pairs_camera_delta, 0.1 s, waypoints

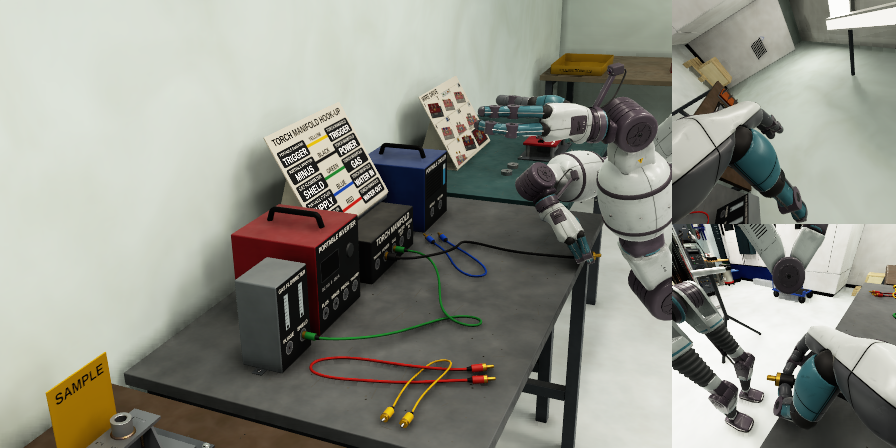R 668 95 2090, 55 79 27, -10 38 -92, 6, tips 24 38 133, 27 74 135, 9 55 85. L 290 -208 1429, -92 -20 35, 40 -33 86, 119, tips 21 14 152, 30 -130 154, 6 -130 154. Base. Camera 881, -4 -93 -36

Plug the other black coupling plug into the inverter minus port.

R: position x=-34 y=-41 z=-22 rotation rx=+0.0 ry=+0.1 rz=-0.1 grip=-6 thumb thumb_x=+1 thumb_y=+5 thumb_z=-2 index index_x=+1 index_y=-5 index_z=-2 middle middle_x=+0 middle_y=+0 middle_z=-5 | L: position x=+0 y=+0 z=+0 rotation rx=-0.2 ry=-0.1 rz=-0.1 thumb thumb_x=+0 thumb_y=+0 thumb_z=+0 index index_x=+0 index_y=+0 index_z=+0 middle middle_x=+0 middle_y=+0 middle_z=+0 | base forward=+0 left=+0 turn_left=+0.0
